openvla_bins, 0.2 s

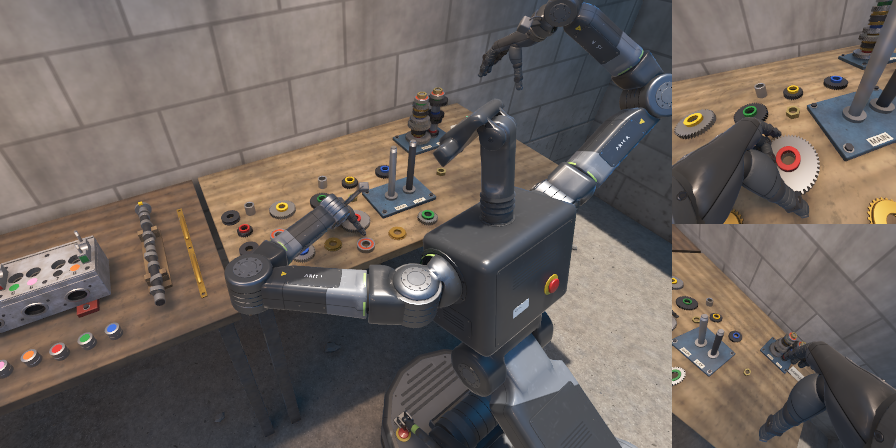R 437 -387 1078, 5 74 67, -58 -53 62, 96, tips 15 -12 123, 21 106 124, 4 106 125, -13 107 122, -28 104 102. L 54 -11 1244, 50 48 73, 43 59 -68, 72, tips 15 12 123, 15 -106 124, 6 -43 74, -10 -40 66, -21 -39 60. Base. Camera 842, -5 -74 -67

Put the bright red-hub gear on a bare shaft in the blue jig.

128 128 128 128 128 128 255 128 128 128 128 128 128 128 128 128 128 128 128 128 128 128 128 130 130 128 128 128 191 128 128 128 128 128 128 128 128 128 128 128 128 128 128 128 128 128 128
